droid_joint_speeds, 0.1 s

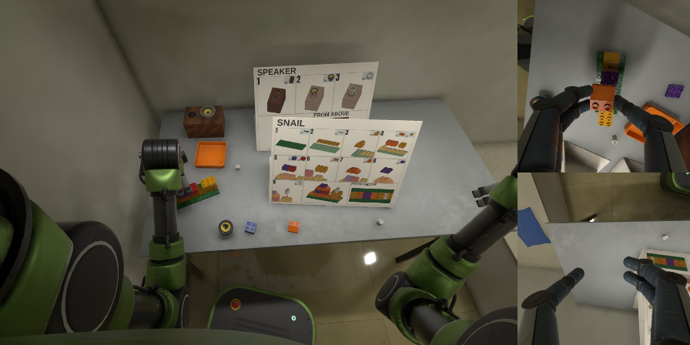R joints 30 15 129 -24 -97 -148, 474 -492 1013, 24 -11 -97, -31 93 -18, 56, tips 0 -37 146, 12 36 147, -12 36 146. L joints 14 -7 130 -11 -89 -163, 419 323 863, -6 -5 -100, 82 57 -7, 25, tips 0 19 144, 12 -23 146, -12 -23 146. Torso joints 570. Base. Head 12 59. Camera 99 14 1560, 50 11 -86, 21 -98 0

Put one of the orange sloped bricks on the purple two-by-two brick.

[0.00, 0.00, 0.00, 0.00, 0.00, 0.00, 0.55, 0.000, 0.000, 0.000, 0.000, 0.000, 0.000, 0.000, 0.000, 0.000, 0.01, -0.07, -0.09, 0.00, 0.16, 0.02, 0.92, 0.000, 0.000, 0.000, 0.000, 0.000, 0.000, 0.000, 0.000, 0.000, 0.000, 0.000, 0.000, 0.00, 0.00, 0.00]
